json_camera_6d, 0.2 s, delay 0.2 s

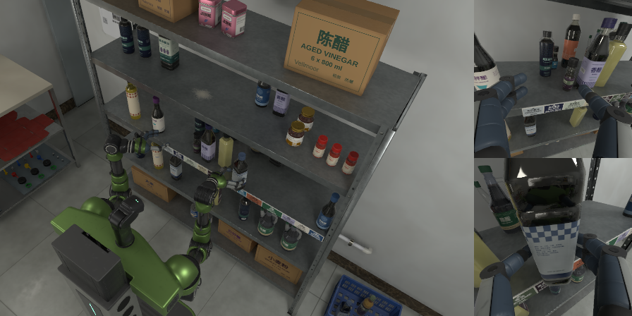R 7 86 1795, 82 -13 55, 48 68 -56, 51, tips 0 -34 144, 12 34 146, -12 34 147. L -379 -95 1864, 72 -32 61, 66 59 -47, 80, tips 0 49 146, 12 -48 146, -12 -48 147. Base. Camera 2442, 8 -67 -74
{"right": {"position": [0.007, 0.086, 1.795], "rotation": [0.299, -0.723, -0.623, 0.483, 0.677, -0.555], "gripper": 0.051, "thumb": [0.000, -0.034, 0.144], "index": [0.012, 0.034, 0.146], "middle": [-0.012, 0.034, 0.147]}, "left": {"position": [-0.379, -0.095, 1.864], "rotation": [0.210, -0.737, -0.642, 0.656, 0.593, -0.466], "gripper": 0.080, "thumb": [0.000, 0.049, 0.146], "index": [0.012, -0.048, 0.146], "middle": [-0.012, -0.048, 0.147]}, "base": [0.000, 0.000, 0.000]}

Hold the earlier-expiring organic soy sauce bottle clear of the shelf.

{"right": {"position": [-0.052, 0.102, 1.775], "rotation": [0.270, -0.757, -0.596, 0.643, 0.602, -0.473], "gripper": 0.036, "thumb": [0.000, -0.006, 0.136], "index": [0.012, 0.012, 0.141], "middle": [-0.012, 0.010, 0.141]}, "left": {"position": [-0.320, -0.022, 1.802], "rotation": [0.167, -0.696, -0.698, 0.479, 0.676, -0.559], "gripper": 0.081, "thumb": [0.000, 0.050, 0.146], "index": [0.012, -0.048, 0.146], "middle": [-0.012, -0.047, 0.147]}, "base": [0.000, 0.000, 0.000]}
